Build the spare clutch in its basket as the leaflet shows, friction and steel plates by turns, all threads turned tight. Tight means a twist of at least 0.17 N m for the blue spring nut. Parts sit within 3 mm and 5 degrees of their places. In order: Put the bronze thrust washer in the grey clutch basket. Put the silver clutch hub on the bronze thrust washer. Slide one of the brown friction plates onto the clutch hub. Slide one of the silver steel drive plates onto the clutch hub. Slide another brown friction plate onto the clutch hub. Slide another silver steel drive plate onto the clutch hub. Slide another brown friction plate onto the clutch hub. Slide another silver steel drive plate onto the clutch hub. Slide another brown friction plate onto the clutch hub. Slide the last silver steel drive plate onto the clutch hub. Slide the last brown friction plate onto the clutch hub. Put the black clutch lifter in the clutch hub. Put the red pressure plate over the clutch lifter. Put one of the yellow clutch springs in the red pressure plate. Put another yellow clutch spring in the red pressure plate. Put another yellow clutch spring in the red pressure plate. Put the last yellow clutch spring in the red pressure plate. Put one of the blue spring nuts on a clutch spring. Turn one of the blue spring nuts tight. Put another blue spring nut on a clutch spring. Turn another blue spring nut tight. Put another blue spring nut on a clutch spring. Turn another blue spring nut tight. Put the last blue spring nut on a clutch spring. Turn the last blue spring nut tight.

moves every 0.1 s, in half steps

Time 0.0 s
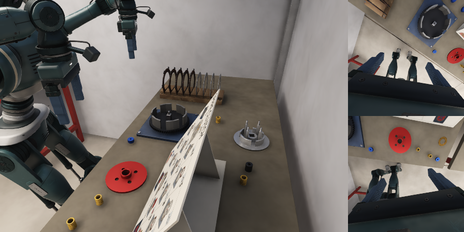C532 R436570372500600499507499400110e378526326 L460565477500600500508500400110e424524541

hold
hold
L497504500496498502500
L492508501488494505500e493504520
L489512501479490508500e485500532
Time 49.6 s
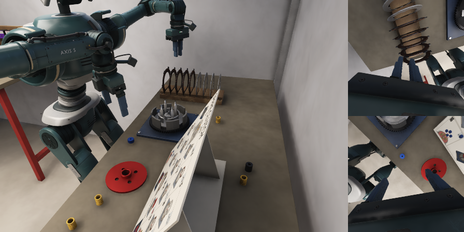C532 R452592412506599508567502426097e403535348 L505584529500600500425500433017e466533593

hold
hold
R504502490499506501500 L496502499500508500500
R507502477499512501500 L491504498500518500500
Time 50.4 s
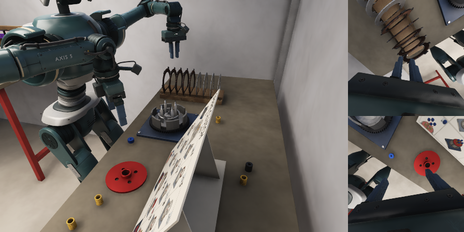C532 R456593399504600505548502412097e398538346 L500586527500600500407500463017e465535594

R525508421493542507500 L468516491500566500500
R521506434493536505500 L468516491500566500500e495504506
R514504451495526503500 L471516493500560500500e496500502
R508502470496516502500 L476514494500552500500
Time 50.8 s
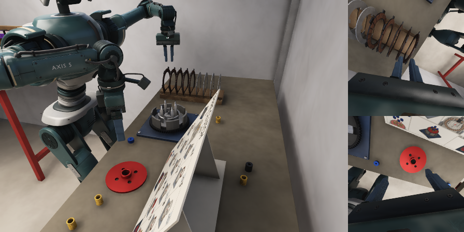C532 R460595385500600501523501403097e396539346 L493590526500600500400500510017e464537595

R505502486 L483510495500538500500
R504500496500502500500 L490506496500524500500
L494502498500512500500
hold
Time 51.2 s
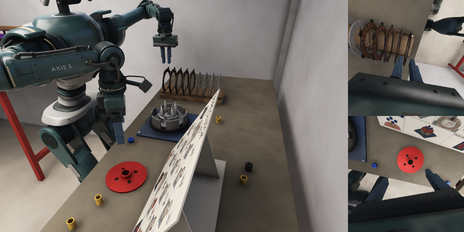C532 R461595383500600500519500402097e396539346 L491591525501600500405501530017e464537595

R499500501
hold
hold
hold
L499506501
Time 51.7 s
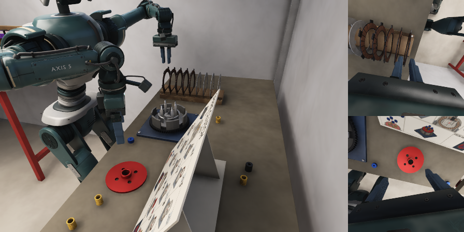C532 R461595383500600500520500402097e396539346 L491591525500600500405501530017e464537595

L499514501
L497524500500500503500
L496532502
L499540501
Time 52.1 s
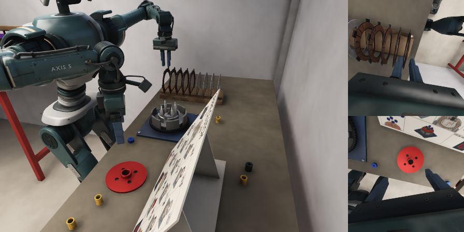C532 R461595383500600500520500402097e396539346 L490596525499600500405499530017e464539595

L499540501500498500500
L500532500
L500522500
L500512500
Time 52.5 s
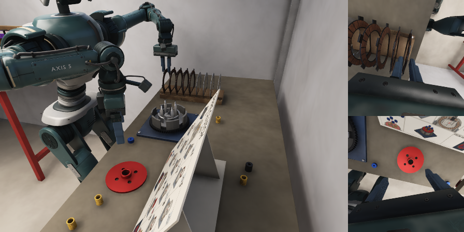C532 R461595383500600500520500402097e396539346 L490603525499600500404499529017e465541595

hold
hold
hold
R500500500500500500460 L500500500500500500483
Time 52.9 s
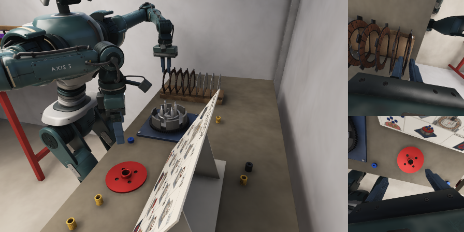C532 R461595383500600500520500402097e396539346 L490604525499600500404499529016e465541595

R500500500500500500460
R500500500500500500460
R500500500500500500465
hold
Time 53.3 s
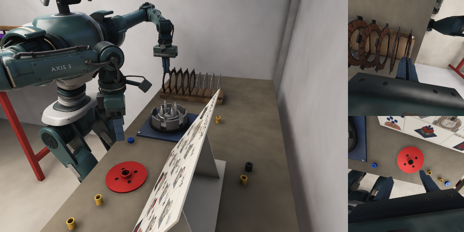C532 R461595383500600500520500402064e396539346 L490604525499600500404499529003e465541595

hold
hold
hold
R505498507501498499500 L500500497503500500500
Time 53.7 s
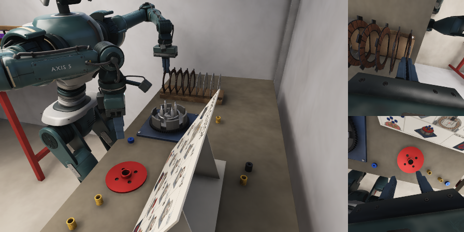C532 R461595383500600500520500402052e396539346 L490604525500600500404500529003e465541595

R511496521505496497500 L498498496504500498500
R521494543512492492500e517490505 L496496489511500496500
R534492567520486486500e523490504 L495492482518500495500
R545488585527482481500e533492508 L493482478519502493500e544468456
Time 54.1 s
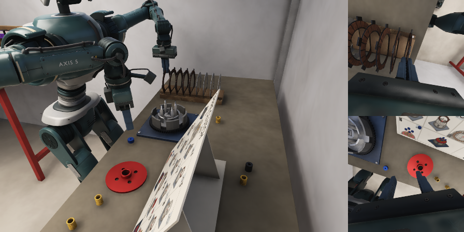C532 R467593394507599511528509404052e400538346 L490603523502600509404500529003e470537591

R550486598530480481500e539494508 L493470478517502493500
R552484605531478480500e545496510 L493450483510496498500
R553482609534478480500 L496438489500488503500
R553482609534478480500 L500438482494474510500
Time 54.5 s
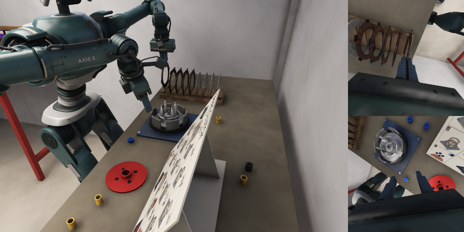C532 R478589417517592536545525414052e410537349 L489592520502599515403498523003e474531585

R552482607533478478500 L502446464485458516500
R553480606533480478500e555512519 L507460444481446521500
R552480607534480480500e559516523 L511474427480438522500
R550480603531478480500e561522527 L513482416479436524500
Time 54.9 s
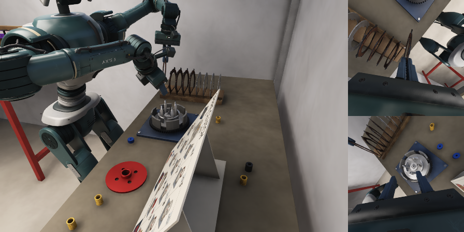C532 R489585440522578559562535430052e422540353 L490584507483599498403483483003e477527581

R547482595530480481500 L514482411477436525500
R536484577525484484500 L516482410477434525500e520494472
R525488554518490489500 L519482410477434525500e518496476
R514492529511496494500 L519482410476434524500e516500479
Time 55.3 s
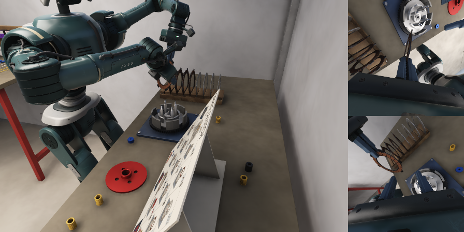C532 R496582454522566572572538443052e433545359 L494580487472591470426460445003e482526574

R506498511505498497500 L520482408476434524500e513500482
L522482412479436524500e512498481
L522482418480440522500e510502485
L517486435481450518500e506498487
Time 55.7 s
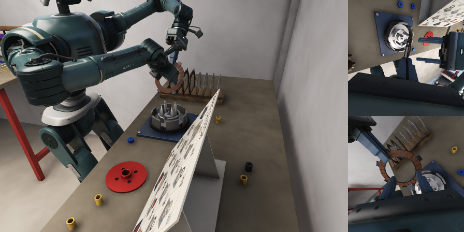C532 R496582455522564573573539444052e433546359 L499576469477580445465440428003e485526569

L513490455487466512500e504496493
L506496476493480507500
L501500490497492503500
R500500500 L501500499
